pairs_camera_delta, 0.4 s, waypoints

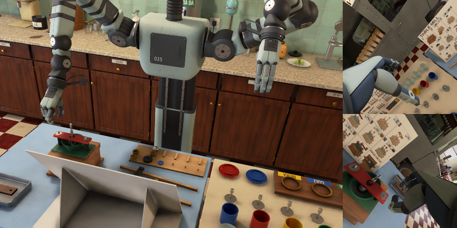R -405 23 1054, -5 86 51, -26 48 -84, 15, tips 14 20 91, 14 59 91, 5 36 59, -8 33 52. L 242 -89 832, -6 86 51, 25 -48 84, 81, tips 13 10 103, 18 -89 104, 3 -89 105, -11 -90 102. Base. Camera 776, 6 -86 -51

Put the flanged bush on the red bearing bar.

R: position x=+0 y=-14 z=-9 rotation rx=+0.2 ry=+0.0 rz=+0.0 grip=-1 thumb thumb_x=+0 thumb_y=+0 thumb_z=+0 index index_x=+0 index_y=+0 index_z=+1 middle middle_x=+0 middle_y=+0 middle_z=+3 ring ring_x=+0 ring_y=+1 ring_z=+3 | L: position x=+0 y=+0 z=+0 rotation rx=+0.0 ry=+0.0 rz=-0.1 | base forward=+0 left=+0 turn_left=+0.0
